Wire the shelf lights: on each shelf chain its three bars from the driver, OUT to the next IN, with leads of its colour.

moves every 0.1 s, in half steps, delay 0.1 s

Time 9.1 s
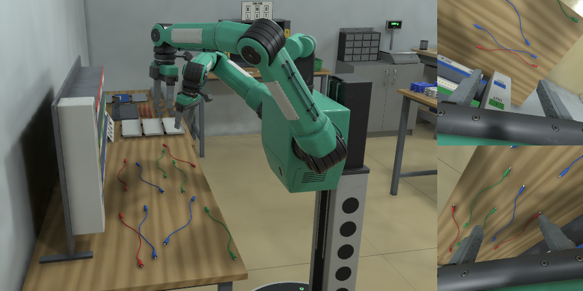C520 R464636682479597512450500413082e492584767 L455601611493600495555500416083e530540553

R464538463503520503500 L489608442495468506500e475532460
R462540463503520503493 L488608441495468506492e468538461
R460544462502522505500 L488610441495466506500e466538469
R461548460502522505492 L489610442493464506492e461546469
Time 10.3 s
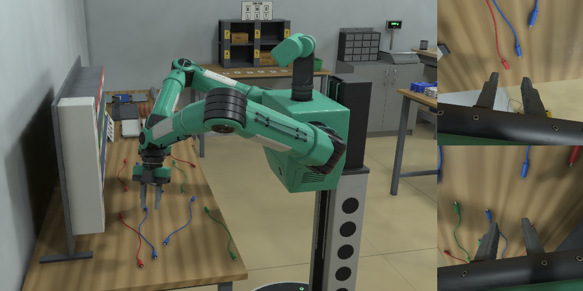C520 R436676654484594531413501451033e463591725 L448675573496596471599500485034e506577527

R474590457503522503500 L508596460491462500500e470590484
R482578463503520503500 L511580467491468500497e478580485
R492556474501514503500 L513558482493476501500
R497536488499508502500 L510534492496486500500
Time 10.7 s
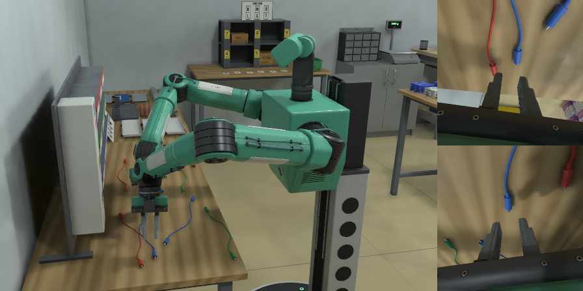C520 R430695645488593536406500467027e457604708 L449695565505593464599500512024e500596523

R501514498499504502500 L507512499497494501500
R504502502500502500497 L504502500
R502498501500500500500
hold
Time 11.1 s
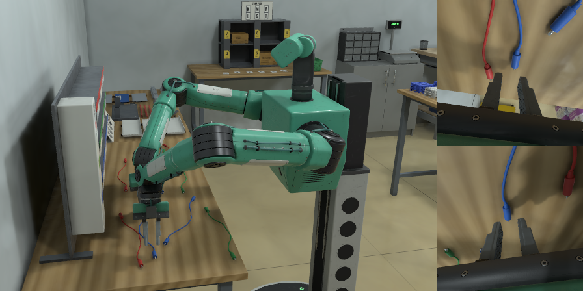C520 R430698644489593536405500470024e456607705 L450698564506593463599500517024e499599523

hold
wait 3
R501498503 L504496502
hold
R501498503
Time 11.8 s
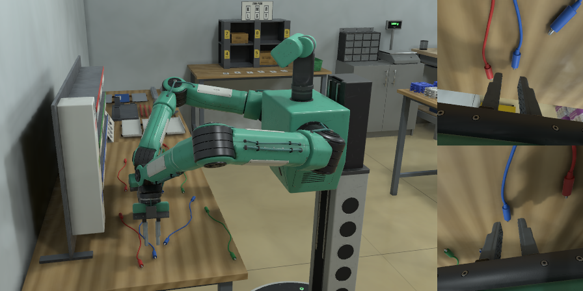C520 R430698644488593536405500470024e456607705 L450698564506593463599500517024e499599523

hold
hold
R505508504502504501500 L502510505498496499500
R505520509504510502500 L504522511496490498500
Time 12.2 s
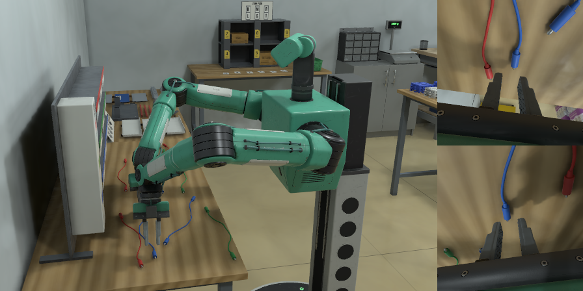C520 R429698644488592536405500470024e456607705 L450698564506593463598500517024e499599523

R504532511504512502500 L506534511496490498500
R502536510504510502500 L504538511496492498500
R504532506 L504534506498494499500
R503522503 L502520501
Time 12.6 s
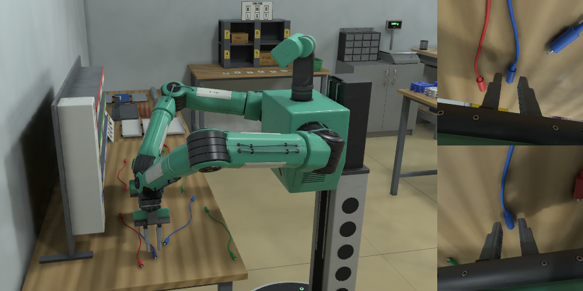C520 R430706646491591540403500477024e456611704 L451706567510591461597499524024e496604527

R502512501 L504512502
R503506499 L504506502e497522497
hold
hold
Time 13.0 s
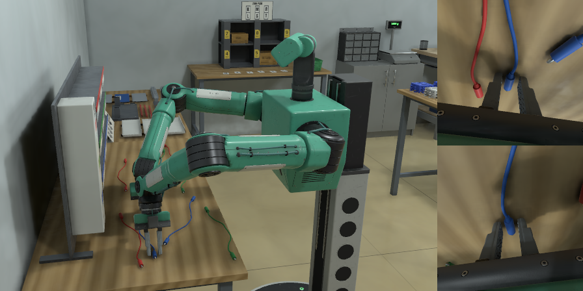C520 R430708647490591540403500477023e455613703 L451709567510591461597499525024e495607527

hold
R502506501498500499500 L500502500
L500506500
hold
hold
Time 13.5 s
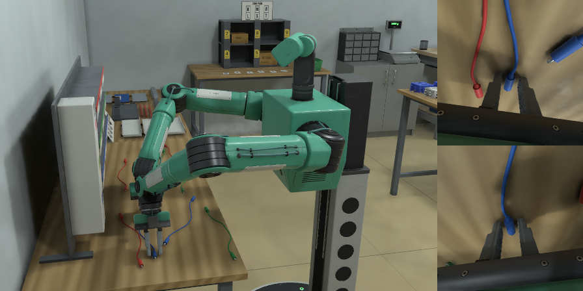C520 R430708647491591540403500477024e455613703 L451709567511591461597499525024e495608527

R503502499 L502502496
R503500499 L503500495
hold
L502502496
R503502499
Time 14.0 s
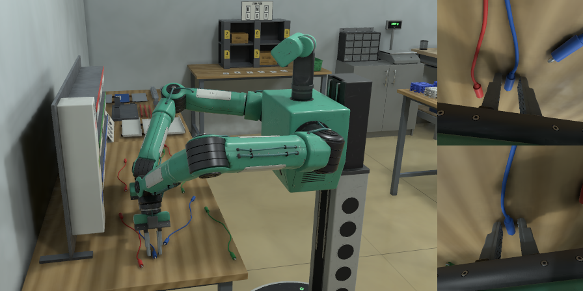C520 R430708647491591540403500477024e455613703 L451709567511592461597499525024e495608526

R503502499500500500477 L501502498499500502476
hold
L499502497
L501502498
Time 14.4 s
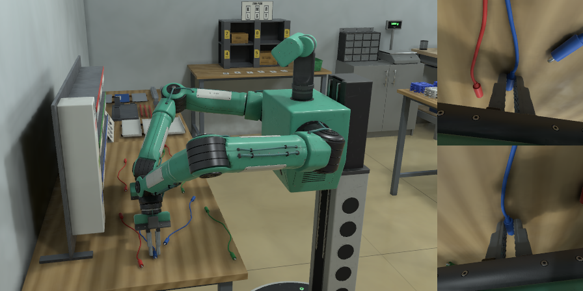C520 R430708647491591540403500477012e455613703 L451709566510592461597500525012e495608526

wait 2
R500498500 L501498498
R500490500 L500490500500502500500
R499478506499494502500 L498478508500508500500
R497464516498484504500 L496464518500514504500
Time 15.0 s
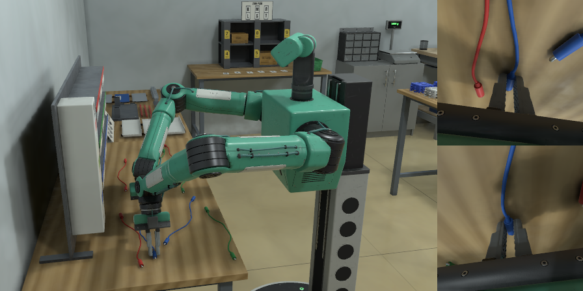C520 R430707646491591540403500477012e455613703 L451708566510592461597500524012e495607526

R490454531499474506500 L488452532499524506500
R482448544498466508500 L479446545498534508500
R475450554496458509500 L470450559499544511500
R470452561494452508500 L464452569500550513500
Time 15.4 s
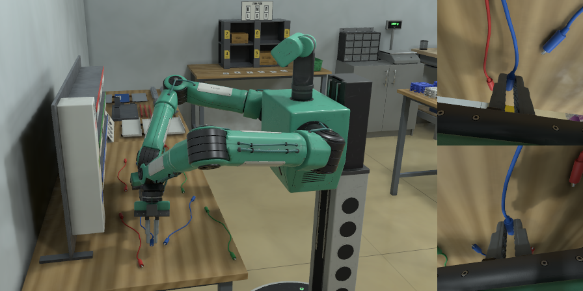C520 R427698652480591536409495460012e457605712 L448699572499592460600504507012e495601528

R467456562494452508500e532470597 L461454575500550513500
R466458559493450510500e539474597 L460456581503552512500e490476535
R468460556491450509500e544484600 L458460586506552511500e490482535
R469462554490450507500e549500604 L456460590506552511500
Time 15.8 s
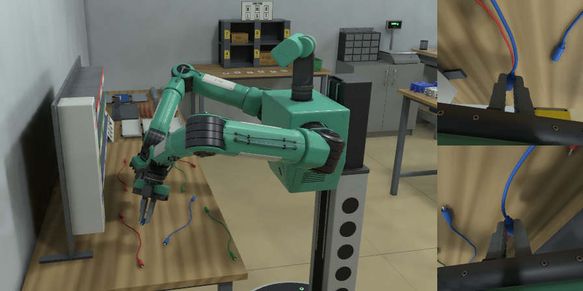C520 R420688666462590520430486429012e465598734 L439689589476591466594513468012e493595535

R468466549489450506500e552528608 L455462592506552511500
R468466545489450506500e552536597 L454464595508552512500
R466468544489450504500e552524579 L451464596510552511500
R466468539490450502500 L451464596511550510500
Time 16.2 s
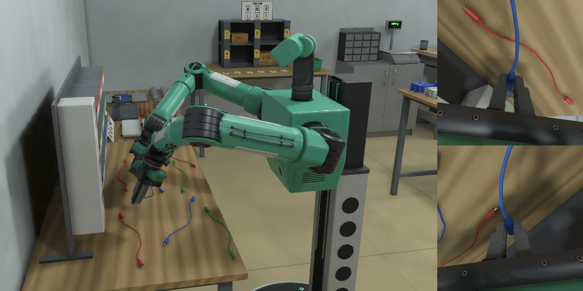C520 R413681677454589496463477410012e476601757 L429681609458589484573522435012e491593543

R466468535488450501500 L448466597512552508500
R463470532488450501500 L445470596510550507500
R464474525488454501500 L447472586510546507500
R467478518491460500500 L454476571511538505500
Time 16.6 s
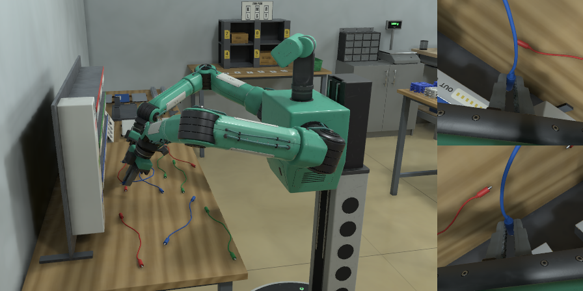C520 R404674686459586471499468405012e486605769 L417674631452587509542531415012e488597549

R476484509494472499500 L466484544507526503500
R486490502496482498500 L479492526505518503500
R495494497 L490494511
hold
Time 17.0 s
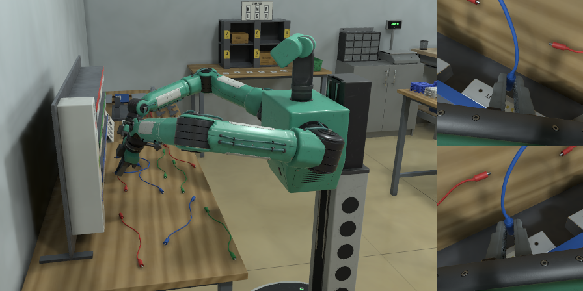C520 R398671689467585458519462409012e486608770 L408671643453585524521537410012e485602554

L503498499500500500500
hold
hold
L503498497
hold
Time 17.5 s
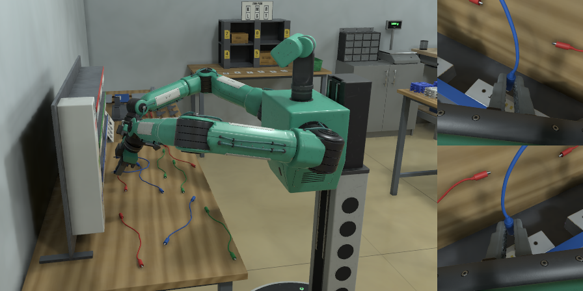C520 R398671689467585458520462409012e486608770 L408671644453585525520538410012e485603554

hold
R503496497
hold
R503498497
R503498497500498500500
hold
R501494494 L501496503
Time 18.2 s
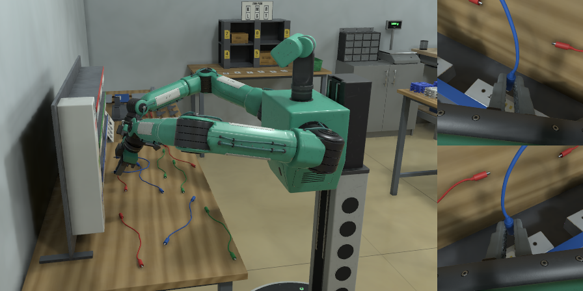C520 R398671688468585458520462410012e486609770 L408671644453585525520538410012e485602554

R498492486 L497494512
R495486478 L492492523
R491480467 L485490533
R490480465501500503500e476486471 L482488534
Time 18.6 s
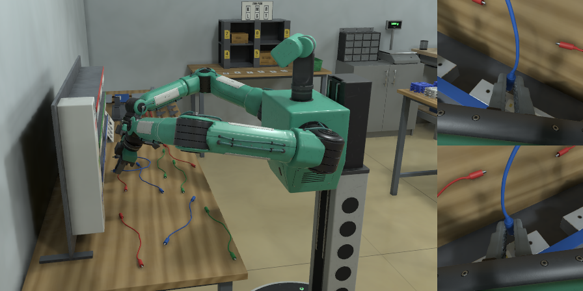C520 R397670686468585457520462410012e484608768 L407670646454585525520538410012e484603557

R490484469e478486472 L483490527
R490488480 L485492513
R487494490 L487496500
R487498494 L488496497
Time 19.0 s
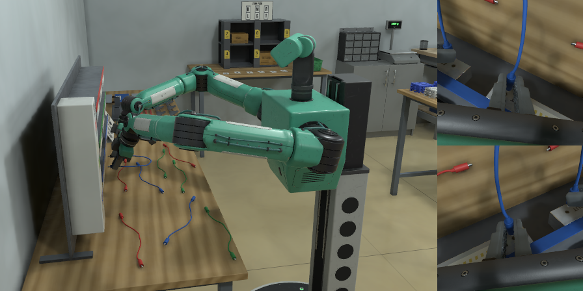C520 R394667680467585458521463409012e480605764 L402669652454585525520538410012e483604564

R487498494 L486498496
R487500494 L487498494
R483500494 L486500491
R478500494 L482502492
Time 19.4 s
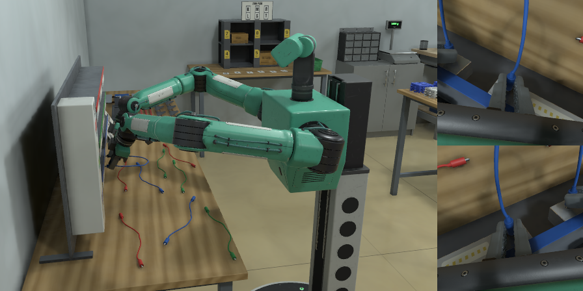C520 R392666679468585458521463409012e479606761 L399668652454585525520538410012e482606565

R474502495 L478502490
R470502493 L476504489
R476502495 L478504490
R474502495
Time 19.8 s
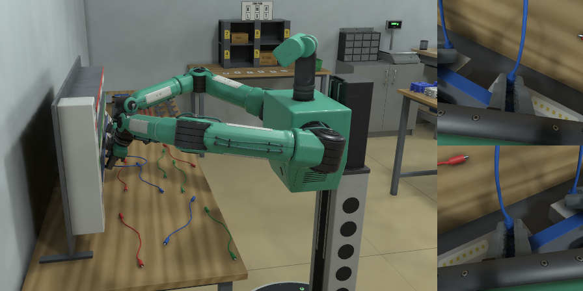C520 R390666679469585458521463409012e477606759 L398668652455585526520538410012e482608567

hold
L480504491
hold
hold
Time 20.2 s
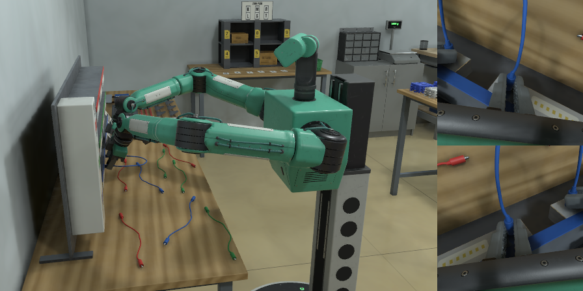C520 R390666679470586458521463409012e476606758 L398668652455586526520538409012e482608567

R486500496500500504500 L490500493499500502500
R499498497499498502500 L497498497500500500500
R505498498 L505498498
R510498498 L509498500
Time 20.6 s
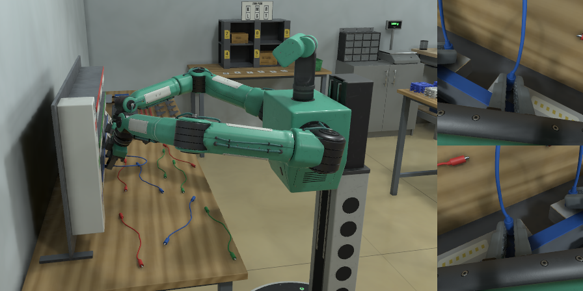C520 R390666679471586458521463410012e477606760 L398668652456586526520537409012e482607566

R510498498
hold
hold
R505494498500500500500 B500500500
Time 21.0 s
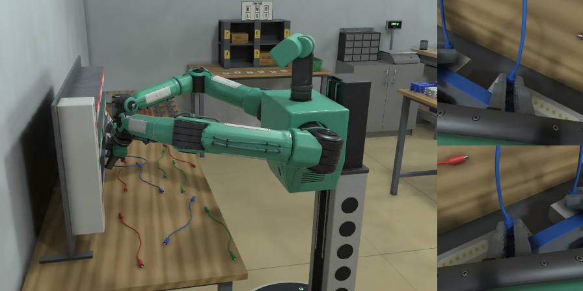C520 R390666679469585458521463410012e478606761 L398668652455585526520538409012e482606566

hold
hold
L508498497
R505496498
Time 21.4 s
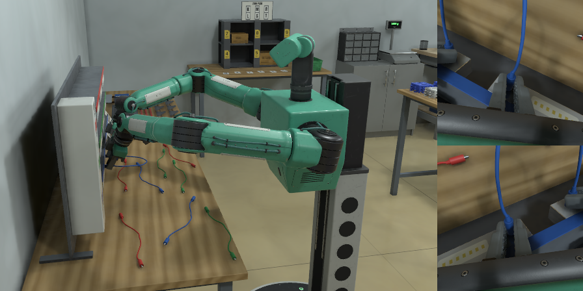C520 R390666679470585458521463410012e478606761 L398668652455585526520538410012e482606565

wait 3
R504496500500500500512 L508498497501500498512
hold
hold
L503496499
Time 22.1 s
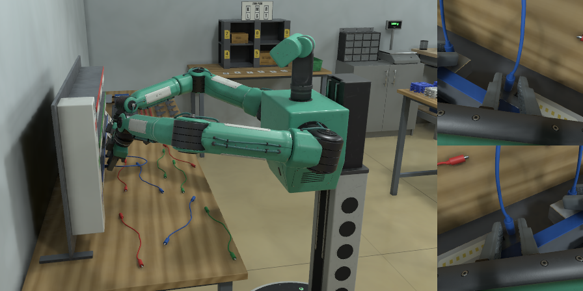C520 R391666679469585458521463410024e478606761 L399668652455585526520538410024e482606565

R503500499 L503498499
R511496501 L509494500
R520488505 L517486497
R526478510502500501500 L528476493499498502500
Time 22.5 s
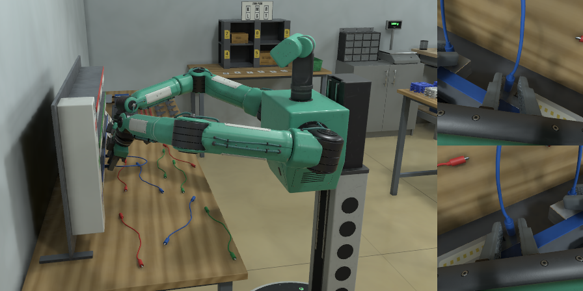C520 R391666679470585458521463410024e478606761 L399668652455586526520538410024e482606565

R528468511502504501500 L535468486499494502500
R531458505502512501500 L542460467498486499500
R530452496504518502500 L547454447495478497500
R530454483506526501500 L551452422493468497500
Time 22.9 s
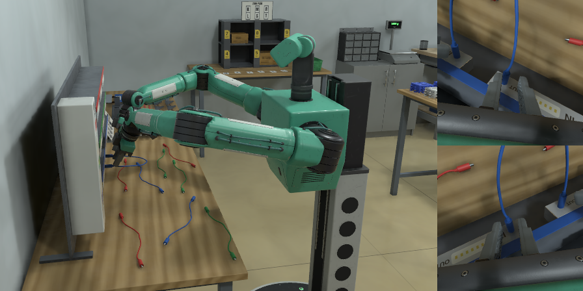C520 R397660681467585460517463409024e482603766 L406662648453586522525537410024e484599559

R530460470507534499500 L552458403494460495500
R528474458506536501500e486454465 L551472389494456495500
R525486450506536501500 L550486382492454494500e535458448
R523496447507536499500 L548496381493454492500e534466450
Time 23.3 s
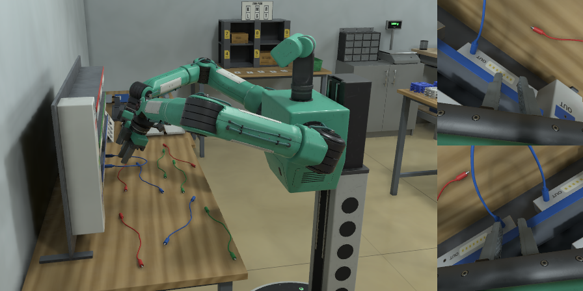C520 R403652675459587472496468405024e482595762 L417653628452588504550531419024e492586547

R524506443507538499500 L547504379493454490500e532478449
R524514438507540499500 L548514377493452490500e531488448
R522522438505540498500 L548524381493452490500e526496453
R521530435506540496500 L548534381493450490500e524502454
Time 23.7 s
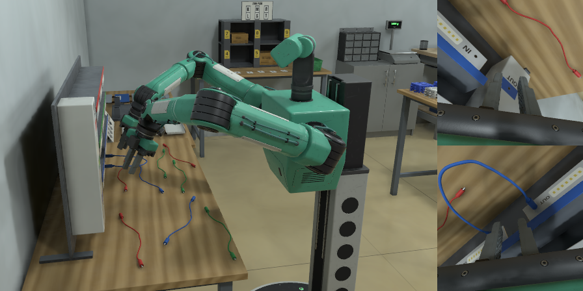C520 R408653663455589489469473409024e476586748 L427654602459590484576524440024e500580535

R521540435506540496500 L544542386496450489500e520510456
R520550432506542496500 L543550392497450488500
R521560435506542496500 L542560400497448488500
R520570439504542495500 L537572411499448488500
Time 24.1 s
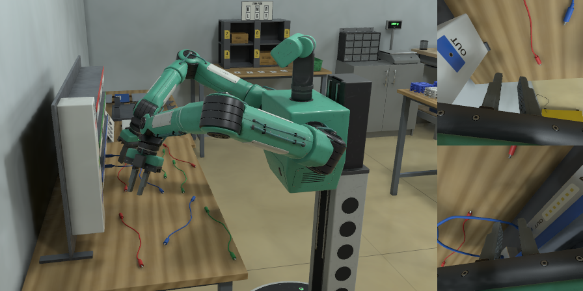C520 R412662648458590508441479422024e467584726 L436663577475592468595516472024e505582525

R517580444504544495500 L533582425499448488500
R514590451503544495500 L530590441501446487500
R511592461503542495500e478562410 L525592456501448487500e478554499
R508586473503536495500e484560424 L518586471502454490500
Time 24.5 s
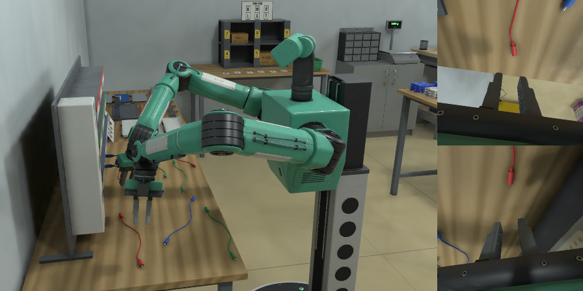C520 R415680636467591524418485445024e459593703 L443681560498593462599507512024e504592519

R508572482502530496500 L514572484503462495500
R506552492499522497500 L510552493502474496500
R503532497499514497500 L505532498502484496500
R502512501 L502512501
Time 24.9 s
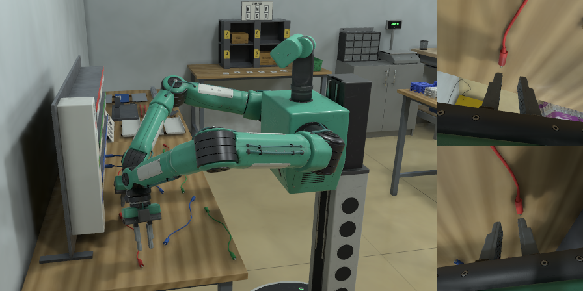C520 R416697631477592532407489466024e457604691 L446698555514593466591501540024e501602520

hold
R502496501
hold
hold
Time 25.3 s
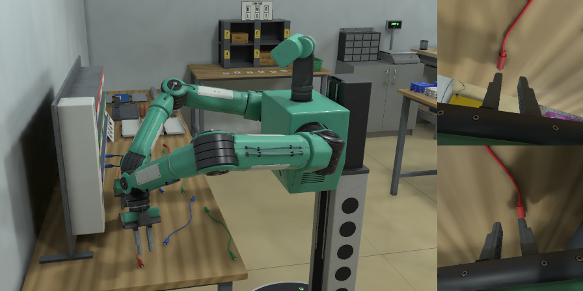C520 R416699631479592533406489469024e457606690 L446699555516593467590500543024e500603520

hold
R501498503
R500498504 L504498502
hold
hold
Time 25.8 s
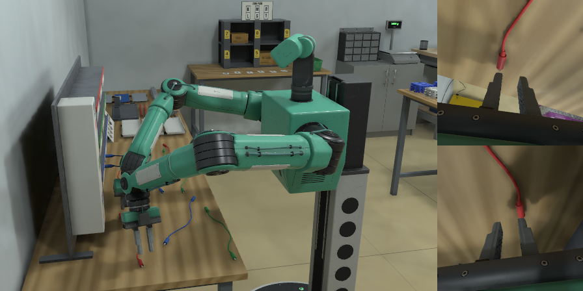C520 R416699631479592533406489469024e456606690 L447699555516593467590500543024e500603520

R499500502 L500500500
R491506500502498501500 L494508499498502499500
R485512500504496502500 L488516497495506497500
R477522498504494502500 L485524495495508497500
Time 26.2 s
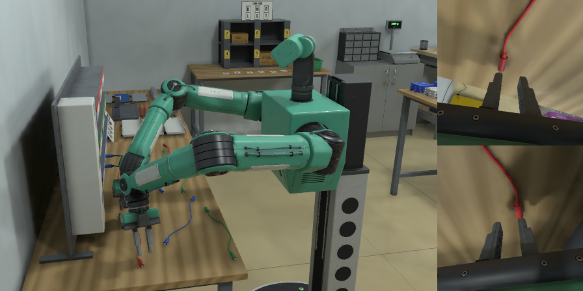C520 R414700631478592533406489467024e456606690 L445701555516592466591500542024e500604520

R474528499504494502500 L483530494496508500500e483536514
R484528501 L488530497e489540506
R496522500 L496524498e493536501
R502514501 L502514501500500500500
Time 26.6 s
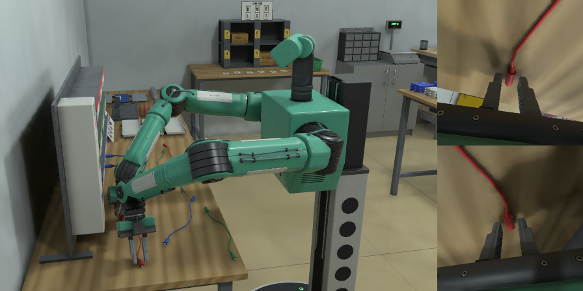C520 R410707631477591535407490464024e456612686 L442708554515591462593500538024e497611522

R501506503 L502508501
R501502503
hold
hold
R501504503500500500476 L502504501500500500476
